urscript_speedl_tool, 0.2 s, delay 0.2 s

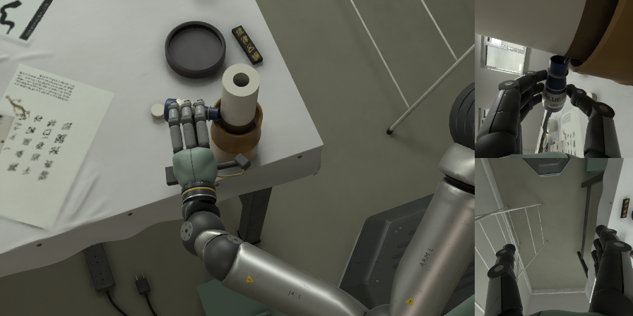R 431 1009 992, 0 100 0, -93 0 -36, 126, tips 0 -75 145, 23 74 147, 0 74 147, -23 74 147. L -28 1196 623, -12 4 99, 17 98 -2, 32, tips 0 28 145, 23 -17 146, 0 -22 146, -23 -25 147. Camera 2094, 4 91 41, 100 -5 0

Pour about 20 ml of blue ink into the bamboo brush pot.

speedl(in_tool([0.000, 0.000, 0.000, 0.00, 0.00, 0.00]), a=5) # right
rq_move(0) # right
set_thumb([0.000, 0.000, 0.000]) # right
set_index([0.000, 0.000, 0.000]) # right
set_middle([0.000, 0.000, 0.000]) # right
set_ring([0.000, 0.000, 0.000]) # right
speedl(in_tool([0.003, -0.003, -0.004, 0.00, 0.00, 0.08]), a=5) # left
rq_move(220) # left
set_thumb([0.000, 0.000, 0.000]) # left
set_index([0.000, 0.000, 0.000]) # left
set_middle([0.000, 0.000, 0.000]) # left
set_ring([0.000, 0.000, 0.000]) # left
